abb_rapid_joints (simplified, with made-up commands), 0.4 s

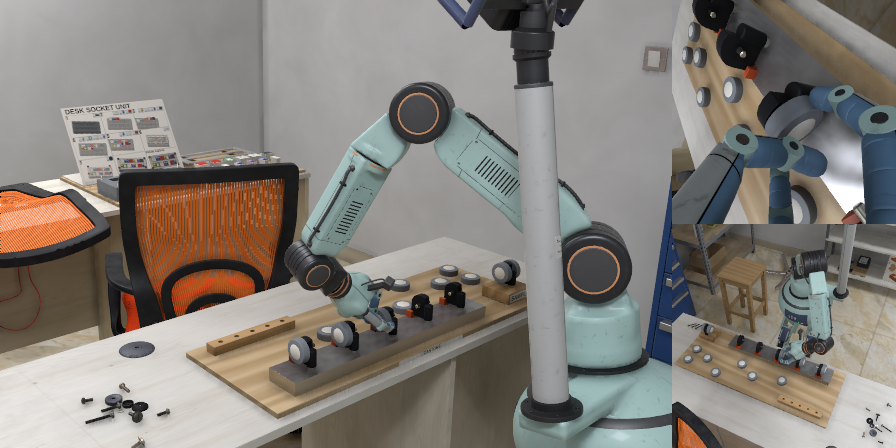R joints -33 38 106 -50 72 -22, 380 72 90, 2 -78 -62, -2 62 -78, 44, tips 0 24 114, 31 13 149, -29 12 149. Torso joints 214. Base. Camera -651 1129 748, 71 -64 -30, -67 -75 2
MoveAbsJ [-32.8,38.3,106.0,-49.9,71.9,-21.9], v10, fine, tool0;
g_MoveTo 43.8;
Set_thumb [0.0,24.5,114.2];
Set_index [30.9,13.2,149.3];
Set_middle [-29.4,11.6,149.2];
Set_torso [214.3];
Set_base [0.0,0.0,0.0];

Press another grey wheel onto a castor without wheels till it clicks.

MoveAbsJ [-31.9,37.8,107.0,-50.7,71.1,-21.8], v20, fine, tool0;
g_MoveTo 28.3;
Set_thumb [0.0,24.4,114.2];
Set_index [15.3,9.1,145.6];
Set_middle [-14.6,8.8,145.7];
Set_base [-0.1,0.0,0.0];
